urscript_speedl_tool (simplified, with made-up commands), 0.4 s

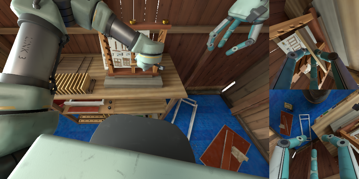R 330 175 337, 1 100 0, -44 1 90, 49, tips 0 -33 147, 28 16 147, -28 16 147. L 52 337 454, -1 72 70, 6 70 -72, 13, tips 0 9 147, 14 -10 147, -14 -10 146. Base. Camera 560, 0 80 61, 100 0 0

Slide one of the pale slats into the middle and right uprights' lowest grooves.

right: speedl(in_tool([0.001, 0.001, 0.000, 0.00, 0.00, 0.00]), a=5)
right: rq_move(168)
right: set_thumb([0.000, 0.000, 0.000])
right: set_index([0.000, 0.000, 0.000])
right: set_middle([0.000, 0.000, 0.000])
left: speedl(in_tool([0.029, -0.010, 0.028, 0.03, 0.00, 0.05]), a=5)
left: rq_move(255)
left: set_thumb([0.000, 0.000, 0.000])
left: set_index([0.000, 0.000, 0.000])
left: set_middle([0.000, 0.000, 0.000])
set_base([0.000, 0.000, 0.000])
